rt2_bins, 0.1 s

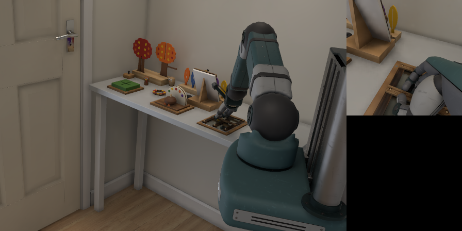R 229 -700 13, 50 -14 -85, -46 -88 -13, 3, tips 18 33 106, 18 58 108, 7 44 68. Base. Camera 128 915 681, 17 -91 -39, -97 -22 9

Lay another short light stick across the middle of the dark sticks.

0 128 128 128 128 128 128 229 128 127 128 128 129 128 128 128 128 128 128 128
